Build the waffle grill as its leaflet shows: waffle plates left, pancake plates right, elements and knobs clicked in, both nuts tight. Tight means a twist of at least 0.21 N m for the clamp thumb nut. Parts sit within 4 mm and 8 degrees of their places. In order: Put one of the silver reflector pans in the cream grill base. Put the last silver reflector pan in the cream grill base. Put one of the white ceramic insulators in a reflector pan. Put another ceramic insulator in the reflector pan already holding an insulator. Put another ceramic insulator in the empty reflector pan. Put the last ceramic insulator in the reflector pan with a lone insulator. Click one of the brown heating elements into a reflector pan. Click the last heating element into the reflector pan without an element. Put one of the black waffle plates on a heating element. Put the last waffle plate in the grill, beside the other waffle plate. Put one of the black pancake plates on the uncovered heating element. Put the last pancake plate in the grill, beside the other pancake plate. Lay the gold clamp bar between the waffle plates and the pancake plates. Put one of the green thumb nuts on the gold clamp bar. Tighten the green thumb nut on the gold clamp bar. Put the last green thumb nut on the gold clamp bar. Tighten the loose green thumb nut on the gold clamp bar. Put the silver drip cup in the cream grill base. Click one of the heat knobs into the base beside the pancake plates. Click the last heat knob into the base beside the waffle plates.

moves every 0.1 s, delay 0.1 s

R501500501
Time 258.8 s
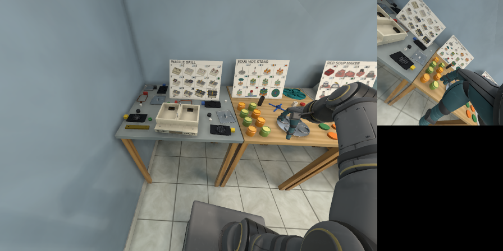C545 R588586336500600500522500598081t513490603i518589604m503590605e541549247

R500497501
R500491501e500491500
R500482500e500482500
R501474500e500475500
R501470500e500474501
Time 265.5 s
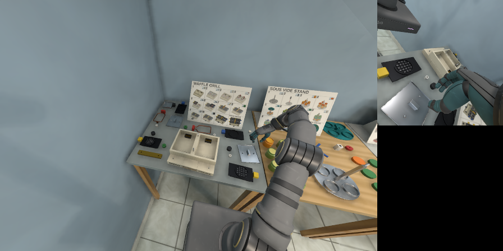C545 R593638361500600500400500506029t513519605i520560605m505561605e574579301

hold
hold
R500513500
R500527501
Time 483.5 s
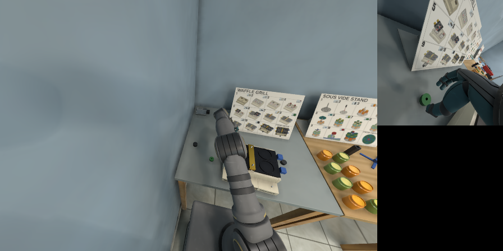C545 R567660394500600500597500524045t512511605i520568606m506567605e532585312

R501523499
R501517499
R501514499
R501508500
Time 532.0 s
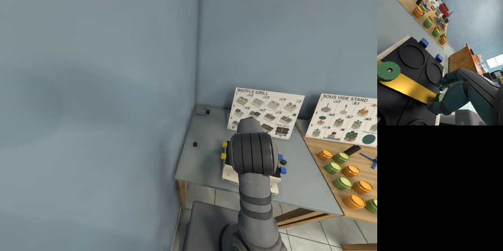C545 R582647335489599489581502441037t513515604i519564606m506564605e533561292

R486500492
R482500475
R476499469
R484500470m498494499
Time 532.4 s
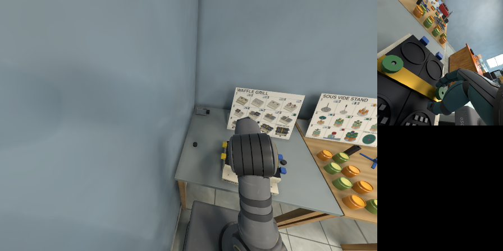C545 R578647333490599489581502441040t513515604i520566606m507568606e531560291

R506500474i499495499
R525500486i500494499m500499500
R526500504i500498500
R521500518
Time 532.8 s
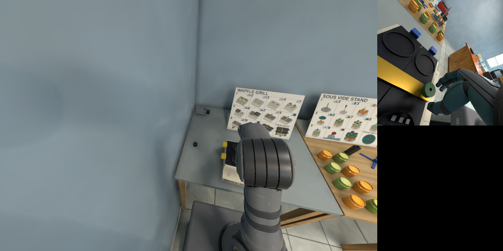C545 R580647325489599489581503441036t513515604i520563605m505563605e533556284

R520500524i500501500
R514500526t505503500
R497500530t506506500
R481500520
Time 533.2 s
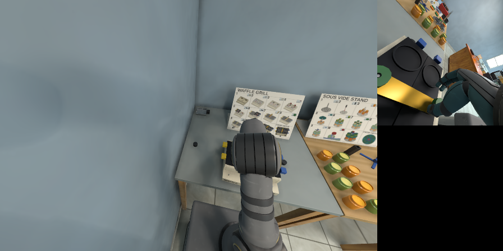C545 R585647333489599489581502441038t512513604i520564605m505563605e534560291

R477500499t501501500
R478500478
R476500470t499500500
R483500470
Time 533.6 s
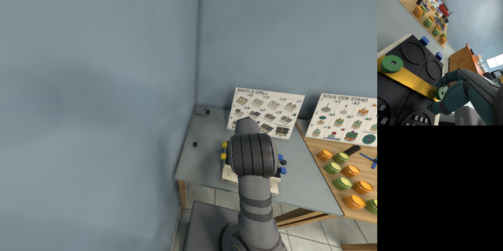C545 R578647333490599489581502441039t513515604i520565605m506568606e532560291

R506500474i499495500m499496499
R524500486i499494500m500499500
R527500504i500498500
R522500518
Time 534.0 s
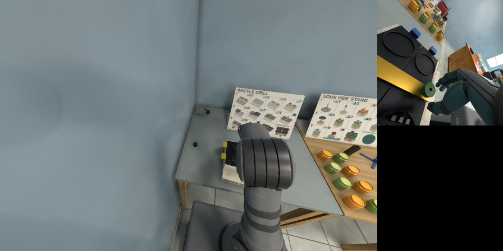C545 R578647325489599489581503441036t513515604i520563605m505563605e533556284

R521500524i500501500
R514500526t506503500
R497500530t507507500
R480500520
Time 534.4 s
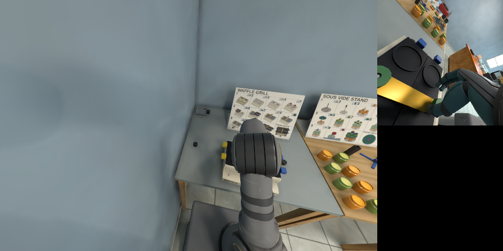C545 R585647333489599489581502441038t512513604i520564605m506563606e534560291

R476500499t500501500
R478500478
R476500470
R484500470
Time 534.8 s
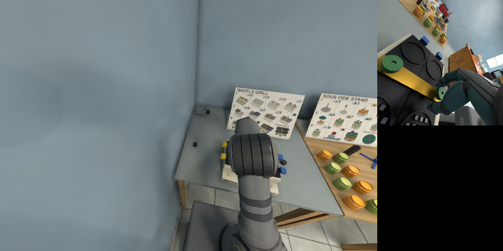C545 R578647332490599489581502441039t513515604i520565605m507568606e531560291

R506500474i499495500m499496499
R524500486i499494499m499499499
R526500504i500498500
R521500518m500501500
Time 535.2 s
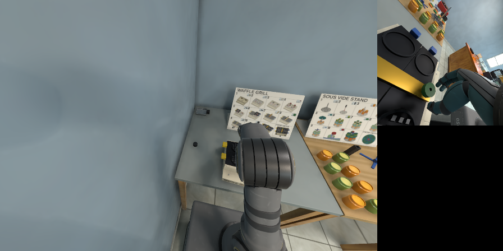C545 R580647325489599489581503441035t513515604i520563605m505563605e533556284

R521500524i500501500
R514500526t505503500
R497500530t506507500
R481500520
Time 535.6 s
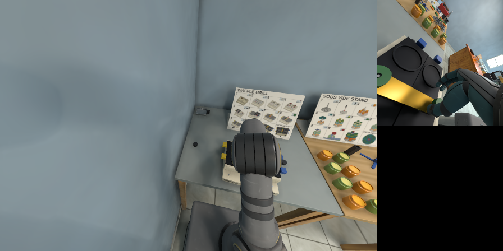C545 R585647333489599489581502441038t512513604i520564605m505564605e534560291

R477500499t500501500
R478500478
R475500470
R483500471m499495499
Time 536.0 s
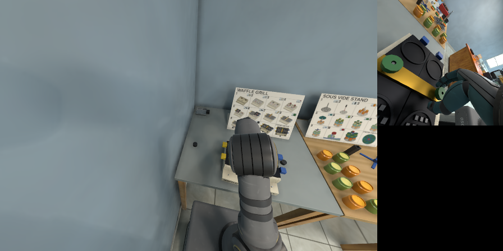C545 R578647332490599489581502441039t513516604i521565605m506568606e532560291

R506500474i499495500m499496500
R525500486i499494500m500499500
R527500504
R522500518i499500500
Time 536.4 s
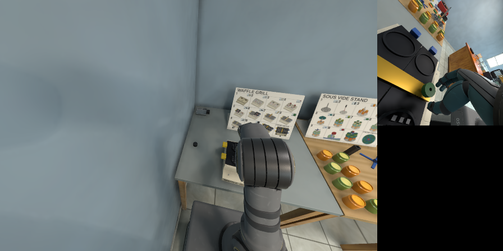C545 R580647325489599489581503441035t513515604i520563605m505563605e533556284

R521500524i500501500
R514500526t506503500
R497500530t507507500
R480500520
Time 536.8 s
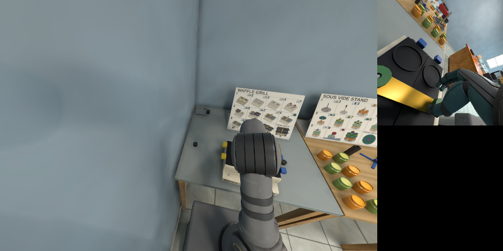C545 R586647332489599489581502441040t511511604i520564605m505564605e534560291

R476500498t500501500
R478500478
R476500470
R484500471m498495499
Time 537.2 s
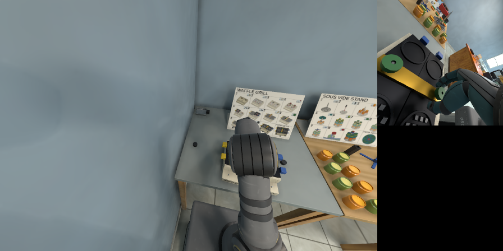C545 R578647332490599489581502441039t513515604i521565605m506568606e532560291

R506500474i499495500m499496500
R522500480i499494499m500499500
R521500488i500498500
hold
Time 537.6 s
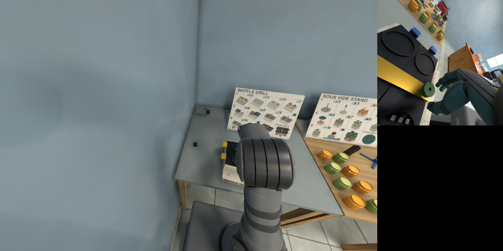C545 R579647324489599489581503441035t513515604i520563605m505563605e533556284

Ri500501500
hold
hold
R504500511
R509500521
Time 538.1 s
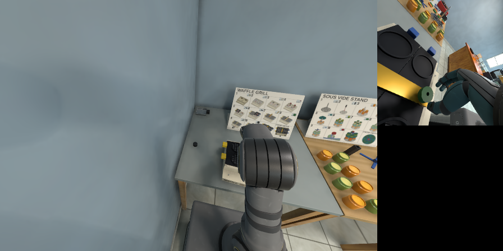C545 R581647324489599489581502441036t513515604i520564605m505563605e534556284

R516500526
R519500525
R507500527t506504500
R488500527t505507500
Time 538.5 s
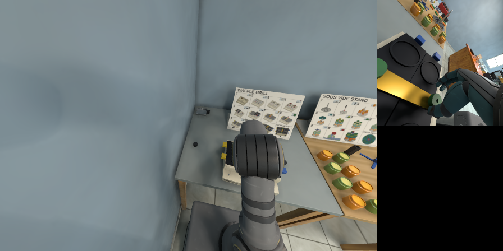C545 R584647330489599489581502441041t508510604i520564605m505563605e534560291

R477500511t501503500
R477500488t500501500
R478500472t499499500
R477500468
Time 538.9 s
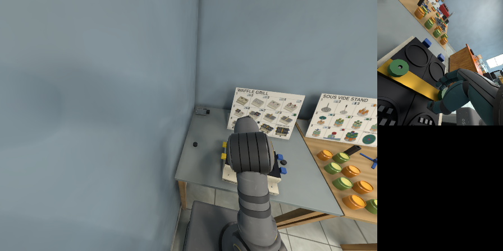C545 R580647335490599489581502441037t513516604i520564605m507567606e532561292

R494500472m499494499
R517500478i498494500
R528500495m500499500
R524500512i500499500m500501500
